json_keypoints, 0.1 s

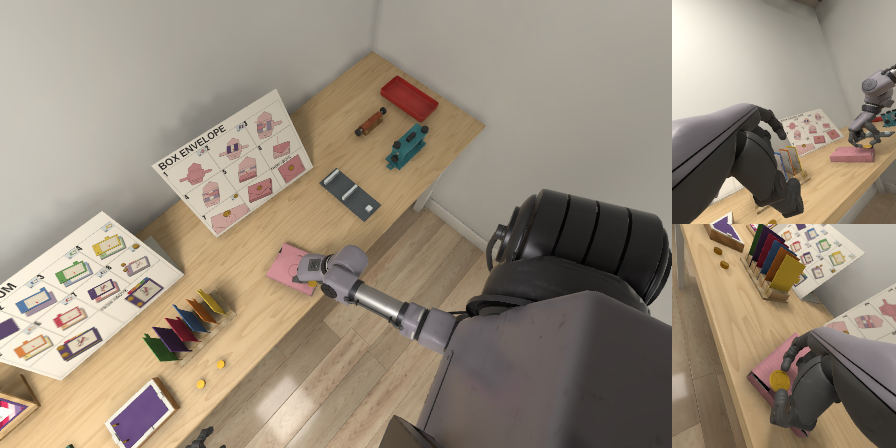R 344 -182 845, 0 0 -100, 93 37 0, 14, tips 15 25 108, 23 65 109, 5 44 65, -12 42 57, -28 40 52. L 329 238 977, 24 -74 -63, -58 41 -70, 37, tips 16 -11 115, 24 -82 116, 5 -44 74, -11 -40 66, -27 -38 59. Base. Camera 188 -50 1768, 18 -33 -93, -87 -49 0
{"right": {"points": [343.4, -182.4, 964.8, 327.5, -188.7, 844.8, 359.5, -175.9, 844.9], "thumb": [15.2, 25.4, 108.2], "index": [22.5, 65.2, 109.3], "middle": [5.0, 44.5, 64.6], "ring": [-11.7, 42.1, 56.9], "little": [-27.6, 39.6, 51.9]}, "left": {"points": [300.0, 326.5, 1051.9, 312.7, 249.3, 956.5, 345.9, 226.2, 996.7], "thumb": [15.6, -10.7, 114.7], "index": [23.9, -81.9, 116.4], "middle": [5.0, -43.5, 74.1], "ring": [-11.3, -40.2, 66.0], "little": [-27.1, -37.7, 59.4]}, "base": [0.0, 0.0, 0.000]}

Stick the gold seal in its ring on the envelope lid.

{"right": {"points": [393.7, -186.4, 971.8, 384.3, -189.3, 851.8, 403.4, -183.4, 851.8], "thumb": [15.7, 28.6, 106.7], "index": [22.6, 61.1, 107.7], "middle": [5.0, 44.6, 64.6], "ring": [-11.6, 42.1, 56.8], "little": [-27.4, 39.7, 51.9]}, "left": {"points": [300.0, 326.6, 1051.9, 312.5, 249.4, 956.5, 345.7, 226.3, 996.7], "thumb": [15.8, -10.9, 114.7], "index": [23.9, -82.5, 115.9], "middle": [5.0, -43.5, 74.2], "ring": [-11.4, -40.2, 66.0], "little": [-27.1, -37.8, 59.4]}, "base": [0.0, -0.1, 0.000]}
